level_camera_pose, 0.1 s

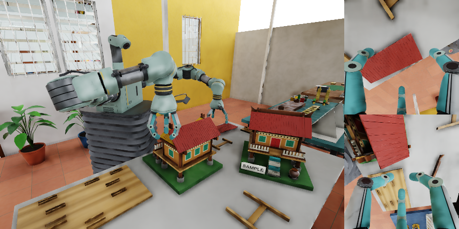R -31 268 557, 0 100 1, -8 1 -100, 40, tips 0 -28 146, 24 14 147, -25 14 146. L 295 430 1097, 0 100 0, -85 0 -52, 131, tips 0 74 147, 64 -36 147, -64 -36 147. Base. Camera 530, -1 33 94, 100 2 0
R492567389500600501492501400040t500500500i500500500m500500500 L574607524500600500415500448131t500500500i500500500m500500500 B500500500

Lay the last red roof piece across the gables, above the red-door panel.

R492567389500600500492500400041t500500501m500499501 L574613525500600500415500448133t500501500i501499500m499499500
